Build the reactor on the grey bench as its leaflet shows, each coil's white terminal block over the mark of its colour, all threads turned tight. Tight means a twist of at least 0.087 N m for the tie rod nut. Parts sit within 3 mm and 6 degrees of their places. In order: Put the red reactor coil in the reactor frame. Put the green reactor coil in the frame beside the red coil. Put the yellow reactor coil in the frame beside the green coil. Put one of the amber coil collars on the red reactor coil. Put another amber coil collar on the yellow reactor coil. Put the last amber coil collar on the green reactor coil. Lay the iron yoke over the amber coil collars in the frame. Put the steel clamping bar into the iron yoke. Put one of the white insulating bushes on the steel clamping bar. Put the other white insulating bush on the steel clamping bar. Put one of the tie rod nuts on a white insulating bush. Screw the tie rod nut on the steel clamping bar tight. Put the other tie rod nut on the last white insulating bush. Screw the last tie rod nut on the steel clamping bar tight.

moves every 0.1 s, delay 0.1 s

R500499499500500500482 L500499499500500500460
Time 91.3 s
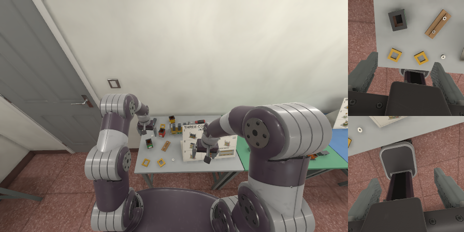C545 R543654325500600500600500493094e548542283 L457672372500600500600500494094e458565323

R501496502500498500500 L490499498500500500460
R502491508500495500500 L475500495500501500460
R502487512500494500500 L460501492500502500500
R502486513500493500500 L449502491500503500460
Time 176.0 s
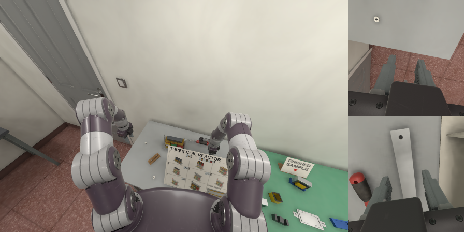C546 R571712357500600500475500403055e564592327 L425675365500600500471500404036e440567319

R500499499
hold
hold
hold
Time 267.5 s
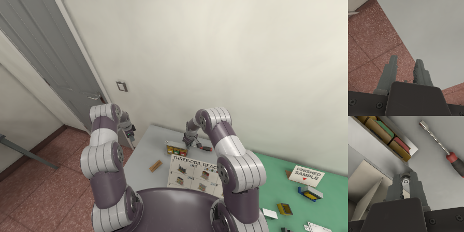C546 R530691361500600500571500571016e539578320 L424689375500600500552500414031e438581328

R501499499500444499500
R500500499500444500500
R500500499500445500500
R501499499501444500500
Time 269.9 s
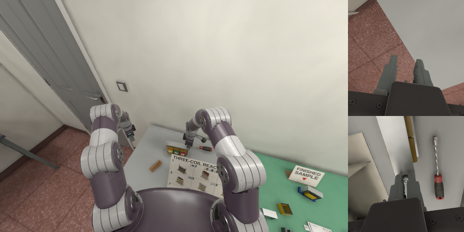C545 R530691361500600500538499592009e538578320 L424688375500600500552500414031e438581329

R500499499500555501500
R500499500500555501500
R500499500500556500500
R501499500500556500500
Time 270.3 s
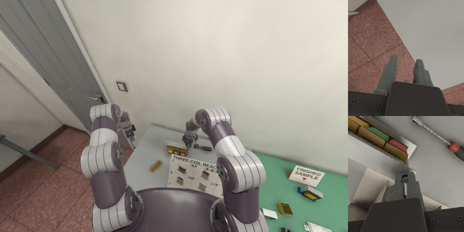C546 R530691361500600500593500537009e538578320 L424689375500600500552500414031e438581329

R501499500501556500500
R501499500501555500500
R501499500501555501500
R501499500501556501500
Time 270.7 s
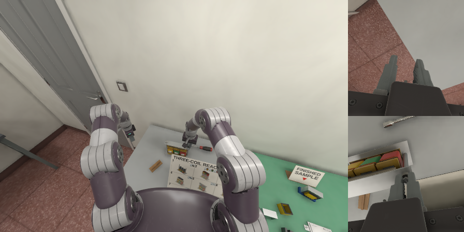C546 R530691361501600500591499458009e538578320 L424689375500600500552500414031e438581329

R501499500500556500500
R501499500500556500500
R501499499500556500500
R502499499501556500500
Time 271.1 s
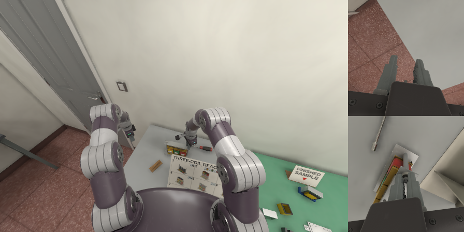C546 R530691361500600499523499403009e538578320 L424689375500600500552500414031e438581329

R502499499501555500500
R502500499500555500500
R502500499500556500500
R502499499500556500500
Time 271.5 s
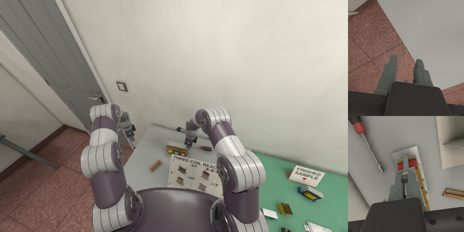C546 R530691361500600500446500416009e539578320 L424689375500600500552500414031e438581328

R501499499500553500510
R501499499500534500507
hold
R501500498500502499500
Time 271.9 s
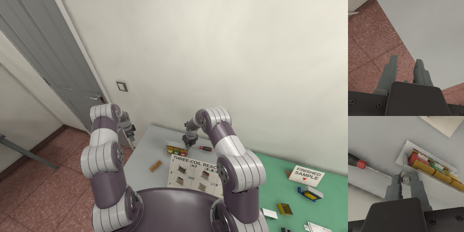C546 R530691361500600500408500460016e539578320 L424689374500600500552500414031e438581328

R501500498500496499500
R501499499500477500500
R501499499500457500500
R501499499500447500500
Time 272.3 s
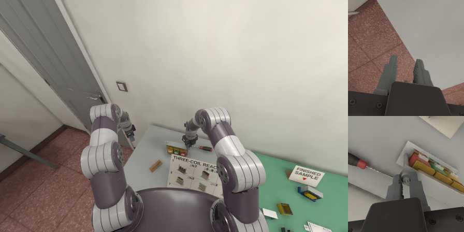C546 R530691361500600500418500443016e538578320 L424689375500600500552500414031e438581328

R500499498500444500500
R501499499500444500500
R501499499500443500500
R501500499500444500500
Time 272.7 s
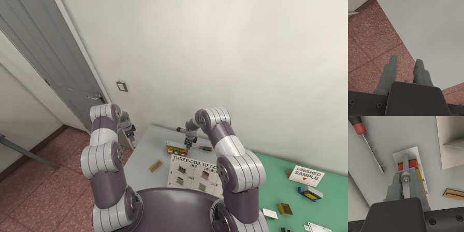C546 R530691361501600500473500404016e538578320 L424689374500600500552500414031e438581328

R501500499500444500500
R501499499500444500500
R501499499500444500500
R500499499500444500500
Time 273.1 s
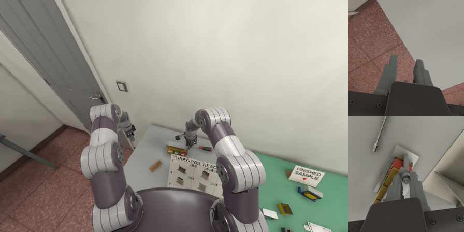C546 R530691361501600501551500414016e538578320 L424689374500600500552500414031e438581328

R501499498499444500500
R501499499499443500500
R501499499500444500500
R500499499500444500500
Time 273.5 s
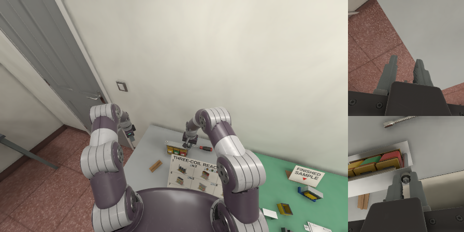C546 R530691361500600500598500478016e538578320 L424689375500600500552500414031e438581328

R500499499500445500500
R501500499500444500500
R501500499500444500500
R501499499500444500500
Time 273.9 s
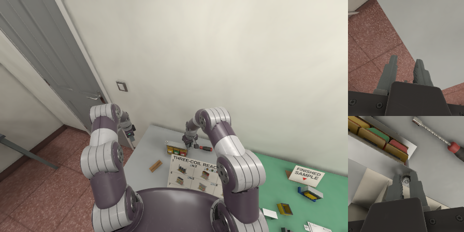C546 R530691361500600500578500563016e538578320 L424689375500600500552500414031e438581328

R501499499500444500500
R501499499501444500500
R501499499501444500500
R501499499500444500500
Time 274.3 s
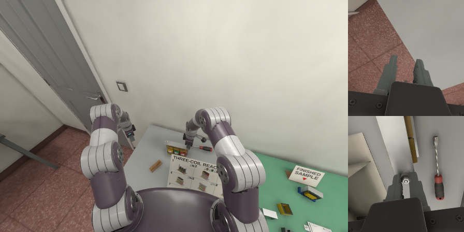C546 R530691361500600500518500598016e538578320 L424689374500600500552500414031e438581328

R501499498500444500500
R500499499500444500500
R500499499500448500500
R501499499500466500500
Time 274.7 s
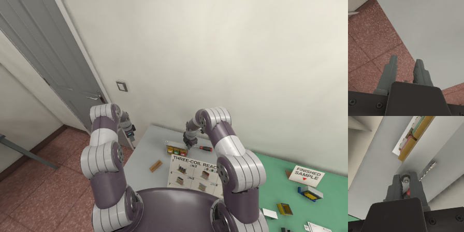C546 R530691361500600500434500575016e538578320 L424689375500600500552500414031e438581328

hold
hold
R501500499500500500484
hold
